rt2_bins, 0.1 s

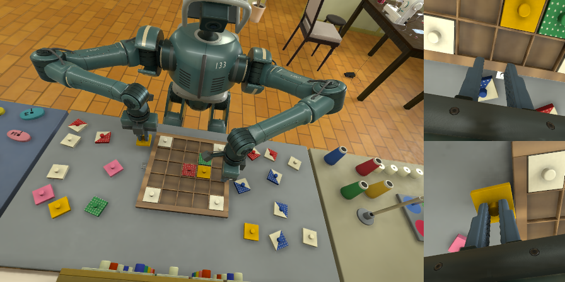R 341 -182 64, -1 -1 -100, -9 100 -1, 13. L 450 131 70, 0 -1 -100, -100 4 0, 28. Base. Camera 766 7 704, -58 9 -81, -7 98 16

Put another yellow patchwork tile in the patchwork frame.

0 138 142 128 128 127 127 255 134 144 128 128 128 125 190 128 128 128
